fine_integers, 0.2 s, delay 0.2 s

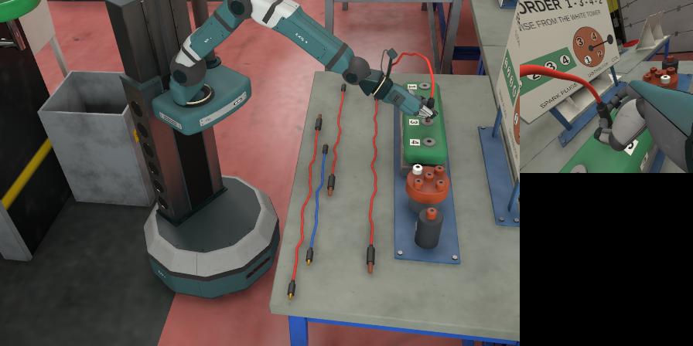R 759 286 140, 40 75 -53, 86 -50 -7, 6, tips 18 32 107, 19 60 109, 7 45 62. Base. Camera 1319 -859 1029, -56 49 -67, 71 70 -8
75901,28587,13977,-20702,-11371,-10939,579,1813,3179,10672,1854,5977,10899,651,4538,6238,0,0,0

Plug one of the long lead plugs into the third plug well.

76000,28499,13823,-20738,-11349,-10870,0,1930,5197,9578,2312,3698,9199,653,4540,6228,0,0,1
